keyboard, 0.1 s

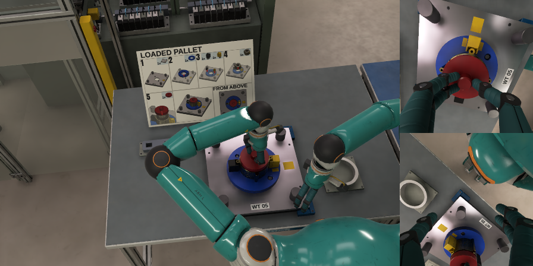R 267 1057 498, 0 100 -1, -65 0 -76, 108, tips 0 -63 145, 12 62 147, -12 61 147. L 114 1096 653, 0 100 4, 27 3 -96, 20, tips 0 18 144, 12 -20 146, -12 -19 146. Base. Camera 1233, -5 83 56, 100 6 0

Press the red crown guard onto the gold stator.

R> x1 L> r4 thumb 0 2 0 index 0 -3 0 middle 0 -3 0
